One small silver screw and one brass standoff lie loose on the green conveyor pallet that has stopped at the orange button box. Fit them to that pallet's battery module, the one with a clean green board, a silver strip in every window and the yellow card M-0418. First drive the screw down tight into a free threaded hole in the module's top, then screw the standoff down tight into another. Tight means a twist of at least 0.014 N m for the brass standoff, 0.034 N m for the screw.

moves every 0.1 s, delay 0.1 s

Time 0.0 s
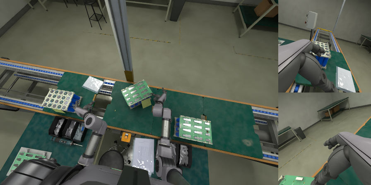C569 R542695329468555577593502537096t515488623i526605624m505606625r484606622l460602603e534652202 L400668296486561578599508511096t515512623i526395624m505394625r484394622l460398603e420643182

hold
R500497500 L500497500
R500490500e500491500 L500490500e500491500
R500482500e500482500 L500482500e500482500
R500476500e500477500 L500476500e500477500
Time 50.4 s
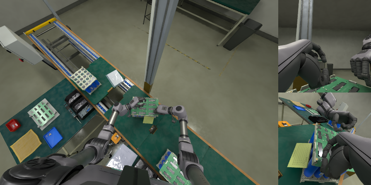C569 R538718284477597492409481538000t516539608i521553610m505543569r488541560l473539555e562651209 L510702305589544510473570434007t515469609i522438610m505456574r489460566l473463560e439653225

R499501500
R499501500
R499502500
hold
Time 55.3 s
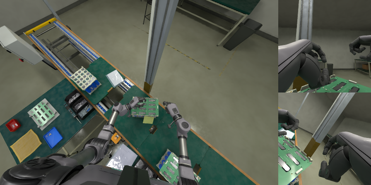C569 R553696297480584550482447582007t515531608i522562610m505543574r489540566l473537559e557651179 L510702305589544510473570434007t515469609i522438610m505456574r489460566l473463560e439653225

R538529488494540506500
R533540476488536503500
R524548466483531501500e464499496
R512551458478526500500e463498499
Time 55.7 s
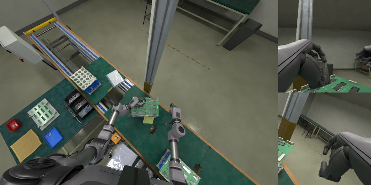C569 R568709291499588547530455584007t515531608i522562610m505543574r489540566l473537559e545651176 L510702305589544510473570434007t515469609i522438610m505456574r489460566l473463560e439653225

R499552454475520502500
R491546454475514503500
R485539458478509504500
R483528467482505504500
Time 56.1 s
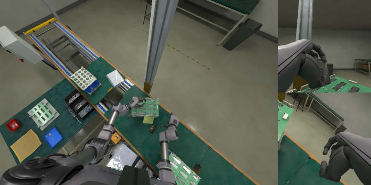C569 R568729272504599516552485584007t515531608i522562610m505543574r489540566l473537559e533650175 L510703305589544510473570434007t515469609i522438610m505456574r489460566l473463560e439653225

R486519477487503504500
R493510488493502502500
R497504495497501501500
hold
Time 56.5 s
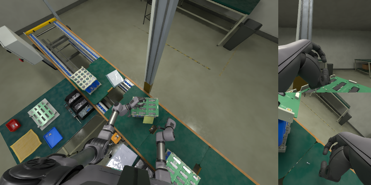C569 R563736263500600500556499583007t515531608i522562610m505543574r489540566l473537559e528649175 L510703305589544510473570434007t515469609i522438610m505456574r489460566l473463560e439653225

hold
hold
R500505501500503500500
R500512502500506500500
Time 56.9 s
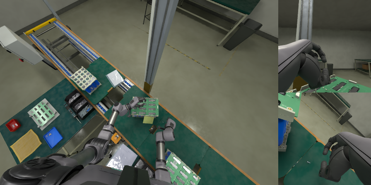C569 R563737263500600500556500583007t515531608i522562610m505543574r489540566l473537559e528649175 L510703305589544510473570434007t515469609i522438610m505456574r489460566l473463560e439653225

R499520503500510500500
R498525504500513499500
R497528504500514499500
R498528504500514500500
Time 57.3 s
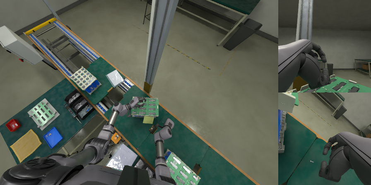C569 R562745264501600499568500573007t515531608i522562610m505543574r489540566l473537559e529651180 L510703305589544510473570434007t515469609i522438610m505456574r489460566l473463560e439653225

R499522503501512500500
R499516502501509500500
R498509501
hold
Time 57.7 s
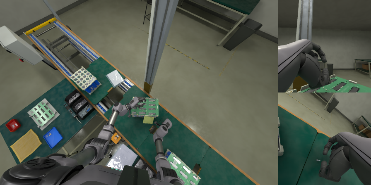C569 R562754265501600500579499562007t515531608i522562610m505543574r489540566l473537559e532652189 L510703305589544510473570434007t515469609i522438610m505456574r489460566l473463560e439653225

R500500500
hold
hold
R500503500
R499507500500499500500
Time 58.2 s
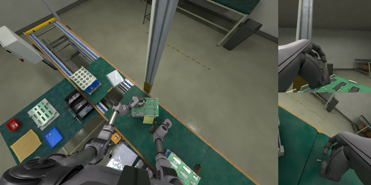C569 R562754265501600500579499562007t515531608i522562610m505543574r489540566l473537559e533652190 L510703305589544510473570434007t515469609i522438610m505456574r489460566l473463560e439653225

R499508500
R500506501
R500505501
R500505500
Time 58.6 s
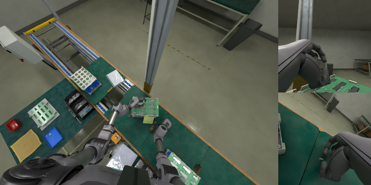C569 R561757265501600500578499562007t515531608i522562610m505543574r489540566l473537559e534653192 L510703305589544510473570434007t515469609i522438610m505456574r489460566l473463560e439653225

hold
hold
hold
Rt500504500i500497500
Rt500506500i499495500
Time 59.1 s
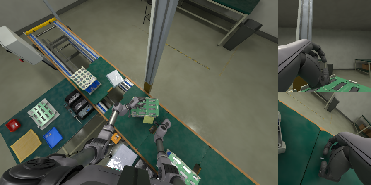C569 R561758265501600500578499562007t515531608i522562610m505543574r489540566l473537559e535653193 L510703305589544510473570434007t515469609i522438610m505456574r489460566l473463560e439653225

Rt500505500
Rt500503500i499495500
Rt500502500i499495500
Rt500502500i499495500
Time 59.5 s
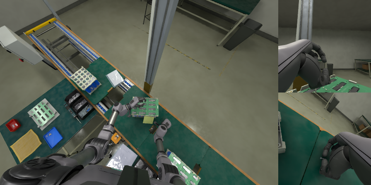C569 R561758265501600500578499562000t515536608i522556610m505543574r489540566l473537559e535653193 L510703305589544510473570434007t515469609i522438610m505456574r489460566l473463560e439653225

Rt500503500i499495500
Rt500504500
Rt500504500
R500501500t501501499i500499499
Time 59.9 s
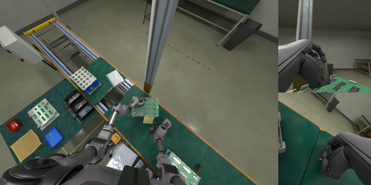C569 R561758265501600500578499562000t515539609i521551610m505543574r489540566l473537559e535653193 L510703305589544510473570434007t515469609i522438610m505456574r489460566l473463560e439653225

Rt501502498i500496498m500500498r500500498l500501498
Rt501503498i500496498m500500497r500500497l500500497
Rt501504498i500496498m500500497r500500497
Rt501503498i500498499m500500497r500500497l500500498
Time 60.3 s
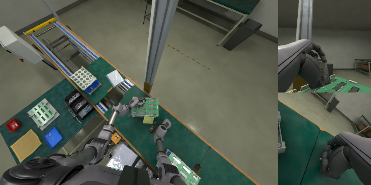C569 R562758265501600500578499562000t515539608i521549609m505543572r489540564l473538557e535653193 L510703305589544510473570434007t515469609i522438610m505456574r489460566l473463560e439653225

R500499500t501503499m500500497r500500497l500501498
R500497500r500501498
R500495500
R500493500
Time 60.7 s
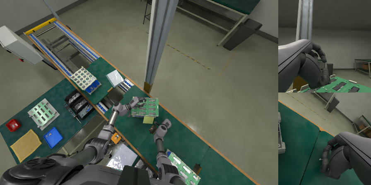C569 R562757265501600500578499563000t515539608i521549609m505543568r489541561l473538555e535653193 L510703305589544510473570434007t515469609i522438610m505456574r489460566l473463560e439653225

R500491500
R499490500m500500499r500500499
R499492500t501504498i500497498l500500499
Rm500501498r500501498l500501498
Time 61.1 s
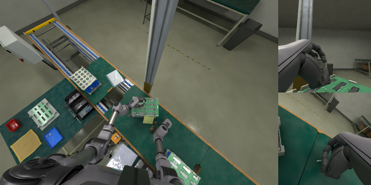C569 R561754265500600500578499563000t515539608i521549609m505543568r488541560l473538555e533652190 L510703305589544510473570434007t515469609i522438610m505456574r489460566l473463560e439653225

Rt501502499i500498499
Rr500500499
Rm500500501r500499501l500500501
R500500500500498500500t500501499i500500499r500499502
R500501500500495500500t500497500i500505500m500499504r500499504l500499503
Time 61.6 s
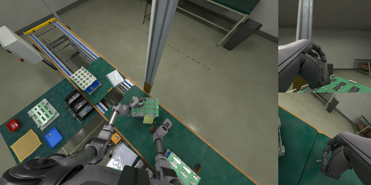C569 R561753265501600500578499563000t515539608i521549609m505544567r488541559l472539554e532652189 L510703305589544510473570434007t515469609i522438610m505456574r489460566l473463560e439653225

R500502500500493500500t500493501i501511501m500500506r500499505l500499504
R500504500500493500500t500492501i501511501m500500506r500499505l500499504
R500505500500494501500t500494500m500500504l500499503
R500506500500495501500r500500502
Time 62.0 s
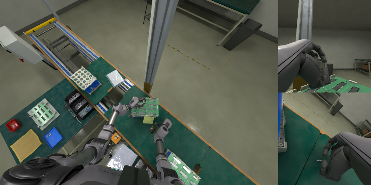C569 R561754265500600500572500570004t515532609i522560610m505544573r489540565l473538558e533652189 L510703305589544510473570434007t515469609i522438610m505456574r489460566l473463560e439653225

R500506500500496500500
R500506500l500500501
R500505500
R500505500
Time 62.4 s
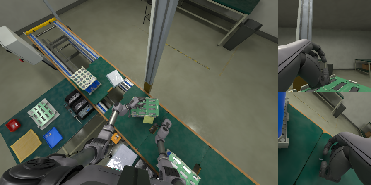C569 R561757265500600500569500573007t515530608i522562610m505544574r489540566l473538559e536653190 L510703305589544510473570434007t515469609i522438610m505456574r489460566l473463560e439653225

R500504500
R500503500
R500502501
hold
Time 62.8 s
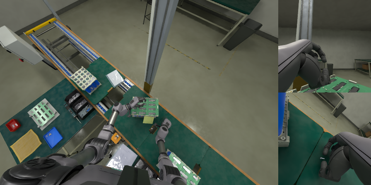C569 R561758265500600500569500573007t515531608i522562610m505544574r489540566l473538560e537653191 L510703305589544510473570434007t515469609i522438610m505456574r489460566l473463560e439653225

hold
R500500499
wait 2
R501500500
R502500499
R501501500
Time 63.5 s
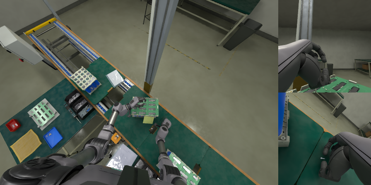C569 R561758265500600500569500573007t515531608i522562610m505544574r489540566l473538560e537653191 L510703305589544510473570434007t515469609i522438610m505456574r489460566l473463560e439653225

R500501500
hold
Rt500502500i500499500
Rt500505500i499495500
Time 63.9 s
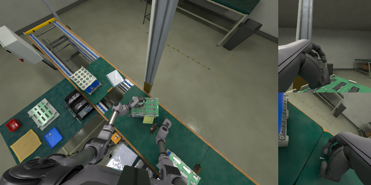C569 R562759265500600500569500573007t515530608i522561609m505544574r489540566l473538560e537653192 L510703305589544510473570434007t515469609i522438610m505456574r489460566l473463560e439653225

hold
Rt500504500i499495500
Rt500503500i499495500
hold
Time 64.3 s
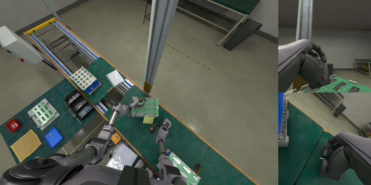C569 R562759265500600500569500573000t515535608i522556609m505544574r489540566l473538560e537653192 L510703305589544510473570434007t515469609i522438610m505456574r489460566l473463560e439653225

Rt500503500i499495500
Rt500503500
Rt501503500i500497500
Rt500504500
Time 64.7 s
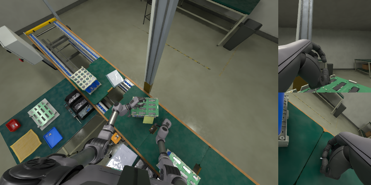C569 R562759265500600500569500573000t515538608i521551609m505544574r489540566l473538560e537653192 L510703305589544510473570434007t515469609i522438610m505456574r489460566l473463560e439653225

hold
Rt500500499
Rt501502498i500496497m500500498r500500498l500500498
Rt501503498i500495497m500500497r500500497
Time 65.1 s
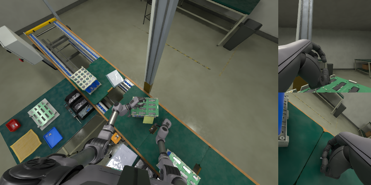C569 R562758265500600500569500573000t515539608i521551610m505544574r489540566l473538560e537653191 L510703305589544510473570434007t515469609i522438610m505456574r489460566l473463560e439653225

Rm500500497l500500497
Rm500500497r500500497
Rm500500497r500500497l500500498
Rm500500497l500500498
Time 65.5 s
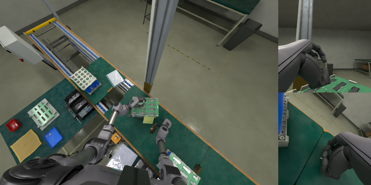C569 R562759265500600500569500573000t515539608i521550609m505544570r489540562l473538557e537653192 L510703305589544510473570434007t515469609i522438610m505456574r489460566l473463560e439653225

Rm500500497r500500497l500500498
hold
Rm500500497r500501498l500501498
R500499499
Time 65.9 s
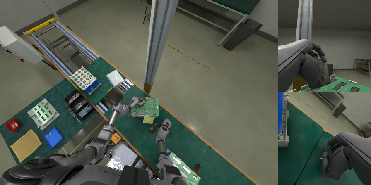C569 R562759265500600500569500573000t515539608i521550609m505544567r489540559l473538554e537653192 L510703305589544510473570434007t515469609i522438610m505456574r489460566l473463560e439653225

R500496499
R500494500m500501499r500501499l500501499
R500492501
R500490501
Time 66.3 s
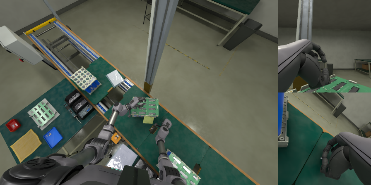C569 R562757265500600500569500573000t515539608i521550610m505544564r488541558l473539553e536653190 L510703305589544510473570434007t515469609i522438610m505456574r489460566l473463560e439653225

R500490500
R500494500
R500497500
hold
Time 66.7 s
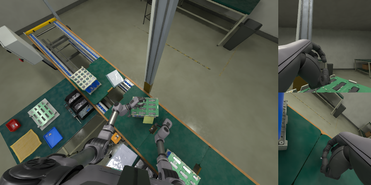C569 R562754265500600500569500573000t515539608i521550610m505545564r488542558l472539552e534652188 L510703305589544510473570434007t515469609i522438610m505456574r489460566l473463560e439653225

hold
R507491501500500499500 L503497497500498498500t500498500i500501500
R515481502501499498500 L505494493500496496500t500498499i500502499l500500499
R520470504502497499500 L506493485498495493500t500499500i500501500l500499500
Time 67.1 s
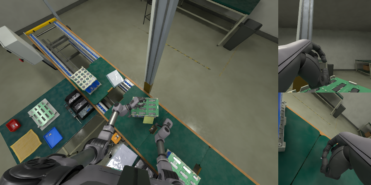C569 R563751265501600500569499573000t515539608i521550610m505545564r488542558l472539552e534652187 L511702305590542511475570433006t515469609i522439610m505456574r489460566l473463560e439653224

R520463506503494502500 L504492479495494490500t500499499i500502499l500500499
R514460509506491504500 L498494474493494487500t501496499i500503499m500500497r500500498l500500498
R507460512509488506500 L493497471491495487500t500499500i500500501m500500501r500500501l500501500
R500464515511486506500 L488499470490497487500t500501501i500499501m500500501r500500501l500500501
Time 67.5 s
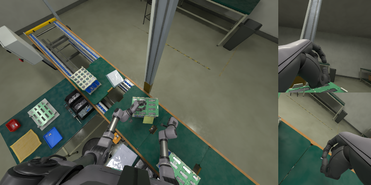C569 R570736269497600507561496579000t515539608i521550610m505545564r488542558l472539552e534651179 L511698296594530516491567427002t516466608i522441608m505456573r489460565l473462558e440653215

R495469516512486506500 L486500473489498488500
R491473517512487505500 L484502474489499488500
R488474516513487505500 L483503474489500488500
R485476516514487505500 L481503475489500488500
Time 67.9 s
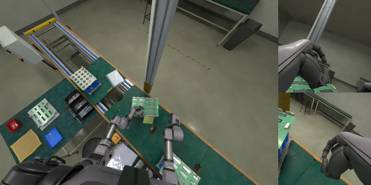C569 R567723276487597522546486588000t515539608i521550610m505545564r488542558l472539552e535650174 L506698285598516515504556417004t516468609i522440610m505456574r489460566l473462559e436652205

R482478515514487505500 L480503475488500488500
R479482514513487505500 L479504475487500489500
R475484513513486505500 L478504476486500489500
R470488511512486506500 L478505478486500489500
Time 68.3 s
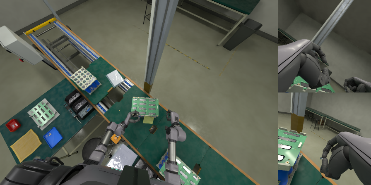C569 R559714282475590537531471591000t515539608i521550610m505545564r488542558l472539552e538650172 L497699274599502514512539409004t516468609i522440610m505456574r489460566l473462559e431651198

R467491508511486506500 L478505479486500489500
R463494506511485506500 L479506481486500489500
R461496503510484506500 L482507483486500489500
R459498500511484507500 L484509486485500490500
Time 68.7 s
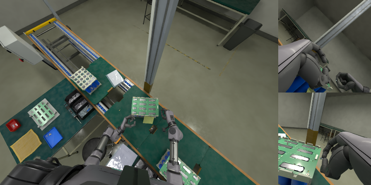C569 R545710286461581544515459590000t515539608i521550610m505545564r488542558l472539552e540650172 L489701266598490515516517403004t516468609i522440610m505456574r489460566l473462559e426649193

R458499497511484507500 L486509489486500491500
R459500494511485506500 L488510491486500492500
R459500492512486506500 L491511493486499492500
R460501489514487506500 L494513495485498493500
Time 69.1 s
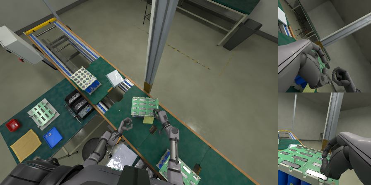C569 R527709285446570546500445584000t515539608i521550610m505545564r488542558l472539552e541650173 L483704262596481518517495402004t516468609i522440610m505456574r489460566l473462559e424648190

R463502487515489505500 L497515497486498494500
R466503485517492504500 L499517499485497494500
R467504484518495503500 L501519501484496494500
R470508483518499501500 L506522501483495494500
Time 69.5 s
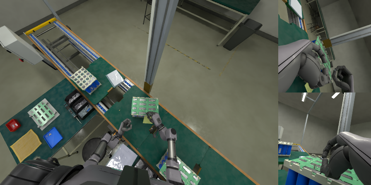C569 R512709280436556553494428569000t515539608i521550610m505545564r488542558l472539552e541651176 L481711261594476526519473406004t516468609i522440610m505456574r489460566l473462559e424648190

R474513482517503498500 L509524502484495495500
R478519482514507494500 L511525501484494495500
R480523482511510491500 L513525500484494495500
R482527482506510488500 L514524498485494495500
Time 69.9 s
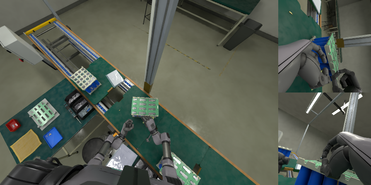C569 R502714273443546568493415552000t515539608i521550610m505545564r488542558l472539552e538651179 L485720262589476539523450416004t516468609i522440610m505456574r489460566l473462559e429649193

R485530482502510486500 L514522497486494496500
R488526485499508487500 L511517496489495497500
R491521488498506490500 L508512496492497498500
R495511494499502494500 L504507498496498499500
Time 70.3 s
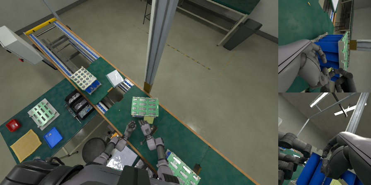C569 R497725267461552576485415551000t515539608i521550610m505545564r488542558l472539552e534652182 L490729261584479550526435429004t516468609i522440610m505456574r489460566l473462559e435650196

R499504498
hold
hold
L505498503
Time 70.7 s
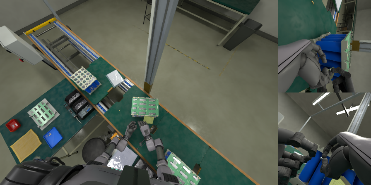C569 R497727266463554576482416551000t515539608i521550610m505545564r488542558l472539552e533652183 L491730261583479551526433430004t516468609i522440610m505456574r489460566l473462559e437651197

L510497507
R500500500 L512497508
L509498506
L507498504
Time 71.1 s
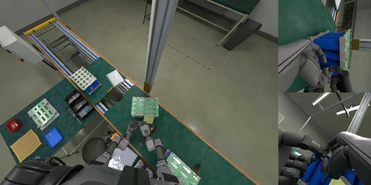C569 R497727266463554576482416551000t515539608i521550610m505545564r488542558l472539552e533652183 L494729263583479551526433430004t516468609i522440610m505456574r489460566l473462559e438651197

L506498504
hold
hold
hold
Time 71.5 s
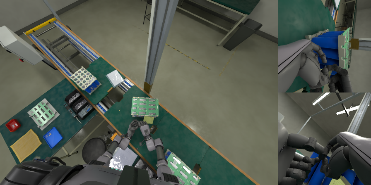C569 R497727266463554576482416551000t515539608i521550609m505545564r488542558l472539552e533652183 L496728264583479551526433430004t516467608i522440610m505456574r489460566l473462559e440651197

Lt500498500i500502500
Lt500495500i500505500
L501500501
Li499505500
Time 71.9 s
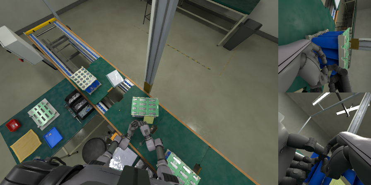C569 R497727266463554576482416551000t515540608i521550609m505545564r488542558l472539552e533652183 L496728264583479551526433430000t515465608i522443610m505456574r489460566l473462559e439651197

Lt500497500i499505500
Lt500497500i499505500
Lt500501500i500501500
Lt501499499i500502498m500500498r500500498l500500499
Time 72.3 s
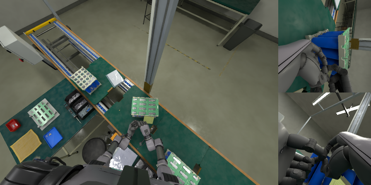C569 R497727266463554576482416551000t515540608i521550609m505545564r488542558l472539552e533652183 L496728264583479551526433430000t515463608i521448610m505456574r489460566l473462559e440651198

Li500501498m500500497r500500497l500500498
Lt501497499i500503498m500500497l500500497
Li500502500m500500497r500500497
Lm500500497l500499498
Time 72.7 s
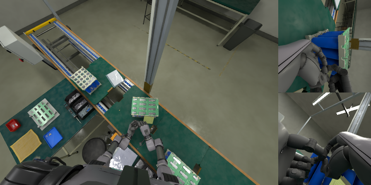C569 R496727266463554576482416551000t515540608i521550609m505545564r488542558l472539552e533652183 L496728264583479551526433430000t515464608i521449609m505456571r489460563l473462557e440651198

Lr500499498
Ll500499499
Li500502499r500499499
hold
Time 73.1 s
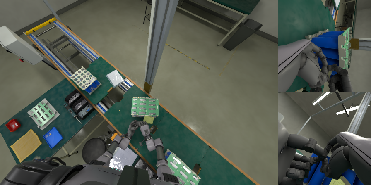C569 R497727266463554576482416551000t515540608i521550609m505545564r488542558l472539552e533652183 L496728264583479551526433430000t515463608i521449610m505456569r489459561l473461555e440651198

hold
Rt501502500i500498499
Rt500501500i500499500
Rt500499500i500501500
